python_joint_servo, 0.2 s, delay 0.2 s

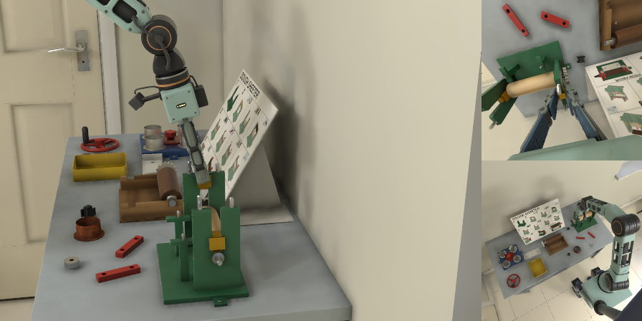R joints 19 34 12 96 -6 37 -5, 609 -92 176, 25 0 -97, 0 100 0, 20. Torso joints 404. Base. Camera 477 -1395 658, 15 93 -33, 99 -16 -1
arm.servo_j([0.329, 0.585, 0.203, 1.677, -0.113, 0.645, -0.093])
arm.gripper.move(0.020)
torso.move(0.404)
base.move(0.000, 0.000, 0.000)

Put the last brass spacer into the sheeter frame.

arm.servo_j([0.315, 0.651, 0.185, 1.707, -0.127, 0.549, -0.084])
arm.gripper.move(0.000)
